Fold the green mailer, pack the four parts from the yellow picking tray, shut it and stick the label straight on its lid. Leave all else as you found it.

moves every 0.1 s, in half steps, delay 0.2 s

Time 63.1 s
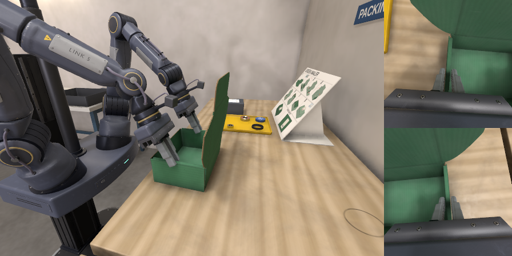C523 R486568355543589486469500405014e392479345 L505568411543589485468500405014e427478465

R428472456501470516500 L532468584504500514500
R426492453500466519500 L541486595507500517500
R426494453500466519500 L542490597507500517500
R425494456500466519500 L542492597507498517500
R424494454500466519500 L543494598507498517500
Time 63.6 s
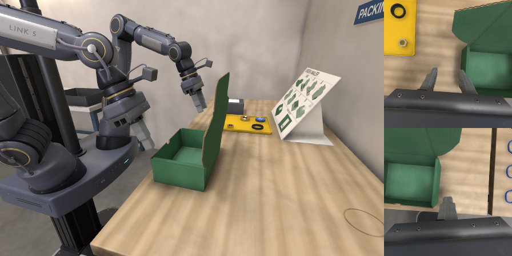C523 R470556345535594496492498400000e373480338 L512556430533594489468500405050e428479473

R432496459501470516500 L538496583505500516500
R444496465502474513500 L529496565503500512500
R467498479500484507500 L514496536
hold
R494500499
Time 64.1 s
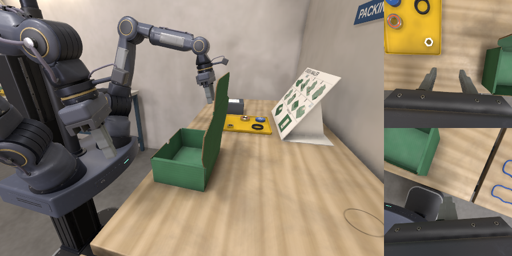C523 R454555335522597504518500402000e364481337 L521555450520598493468499405050e435481472

hold
R498500501 L503502501502500499526
L524508503501500497500
L548514507498500494500
L574522511496500491500
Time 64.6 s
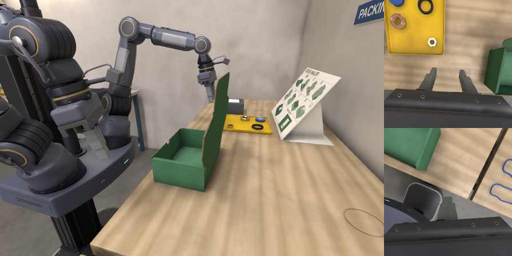C523 R452555334521598504520500402000e363481337 L523555452520598493468500405050e437481471

L588526514497500488500
L596530515496500486500
L598528514495500484500
L599530516495500484500
L598530514496500486500
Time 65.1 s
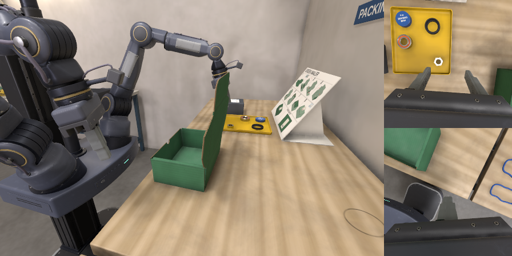C523 R452555334521598504520500402000e363481337 L545562455529595490468500405076e454489466

L600530513496500486500
L597528513496500486500
L581522514496500486500
L562516510498500489500
L532506505498500494500
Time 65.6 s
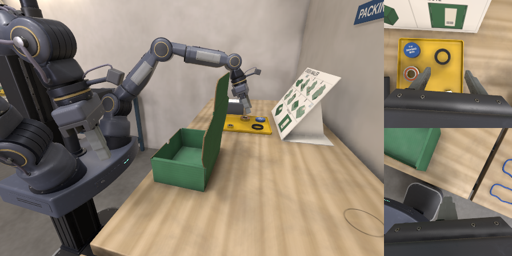C523 R452555334521598504520500402000e363481337 L569569458538591487468500405076e469502465

L510502501
hold
hold
L501522497
L504546495
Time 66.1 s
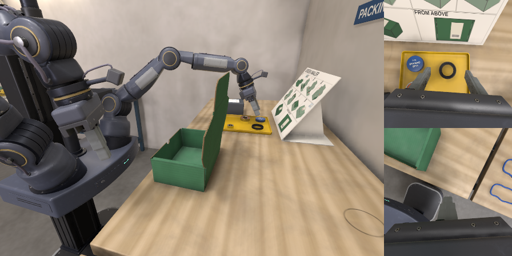C523 R452555334521598504520500402000e363481337 L578572459542589485468500405076e475509466

L507560496
L505562497
L503554498
L501542497
L500522500
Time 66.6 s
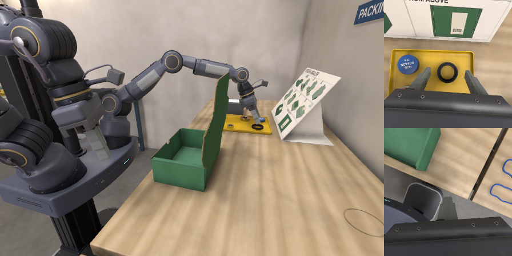C523 R452555334521598504520500402000e363481337 L579585458542589485468500405076e479514465

hold
hold
L497498499500500500468
hold
hold
hold
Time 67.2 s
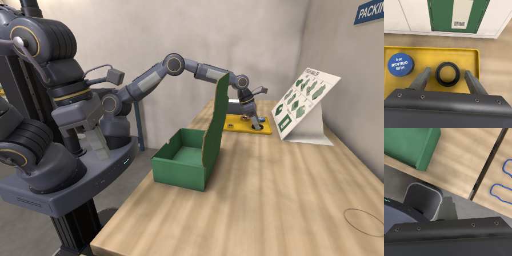C523 R452555334521598504520500402000e363481337 L580590458543589485468500405076e479515465

hold
hold
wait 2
L498500501500500500532
hold
hold
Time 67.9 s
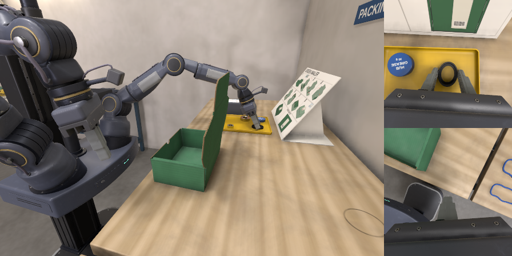C523 R452555334521598504520500402000e363481337 L580590458542589485468500405044e479515465

hold
hold
hold
L496478501
L493444500
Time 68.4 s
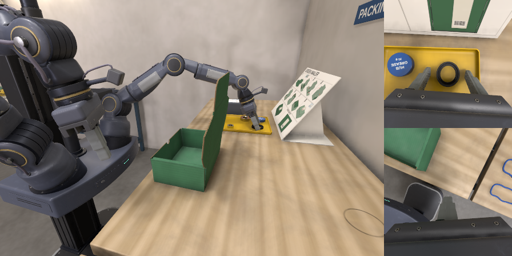C523 R452555334521598504520500402000e363481337 L580590458542589485468500405076e479516465

L488418503
L480414506e475464495
L482436505
L489466502
hold
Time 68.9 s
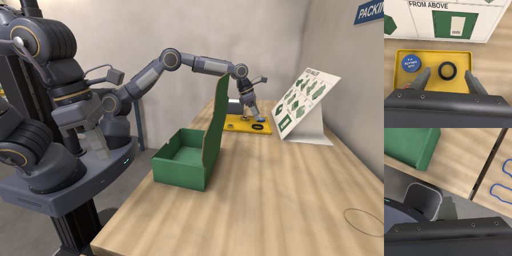C523 R452555334521598504520500402000e363481337 L577574459543589485468500405076e474508465

hold
hold
L504522499
L512546497
L514560496
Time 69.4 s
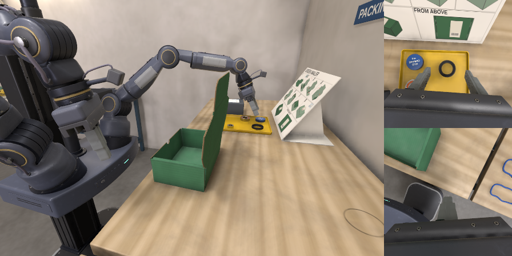C523 R452555334521598504520500402000e363481337 L577572459543589485468500405076e474508465

L509562496
L504554499
L502544499
L500522500
L497508499
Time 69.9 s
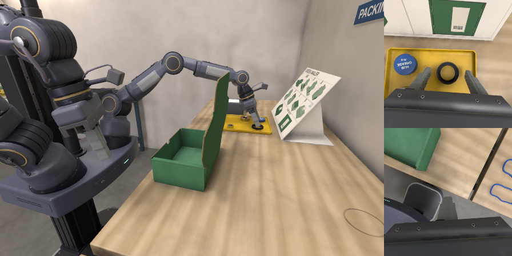C523 R452555334521598504520500402000e363481337 L580588458542589485468500405076e479515465

hold
L499498498499500498468
hold
L498498501
hold
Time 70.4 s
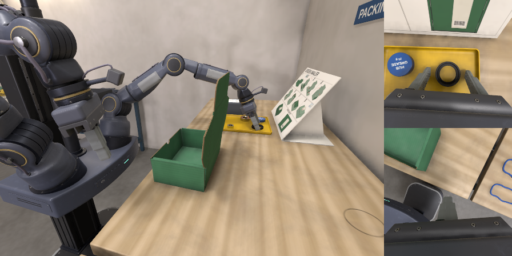C523 R452555334521598504520500402000e363481337 L580590458543589485468500405076e479515465

hold
hold
hold
L498500501500500500497
hold
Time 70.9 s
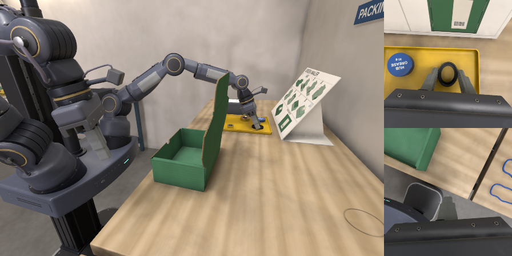C523 R452555334521598504520500402000e363481337 L580590458543589485468499405045e479515465

hold
L498500501500500500534
hold
hold
hold
hold
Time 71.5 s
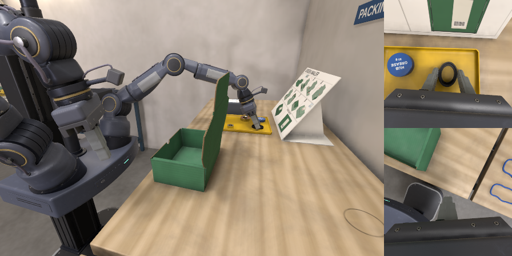C523 R452555334521598504520500402000e363481337 L580590458543589485468499405043e479515465

hold
hold
hold
L496478501
L494444502
L488418503
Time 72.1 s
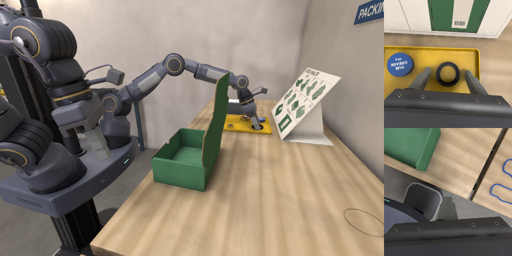C523 R452555334521598504520500402000e363481337 L580590458543589485468499405076e479515465

L482412505
L482434505
L489468502
L496494501501500502500
hold
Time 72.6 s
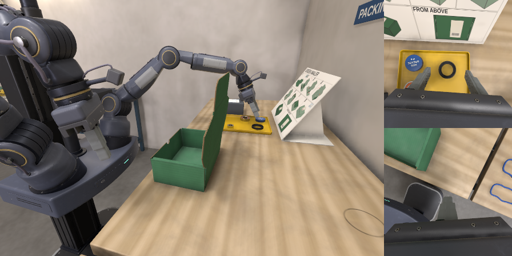C523 R452555334521598504520500402000e363481337 L577572459543589485468500405076e474507466

hold
L503520498
L509546496
L513562494
L512562497
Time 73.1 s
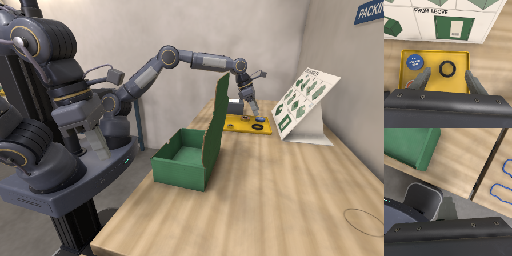C523 R452555334521598504520500402000e363481337 L577573459543589485468500405076e474508466

L506552498
L502544499
L500524500
hold
hold
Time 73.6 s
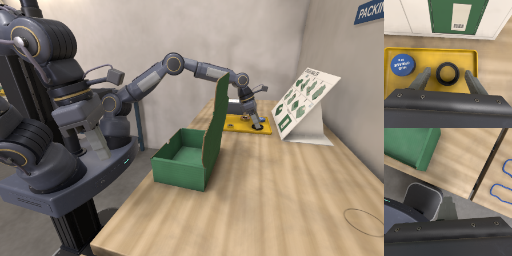C523 R452555334521598504520500402000e363481337 L580589458542589485468500405076e479515465

L496496501500500500468
L497498499
hold
hold
L498498501
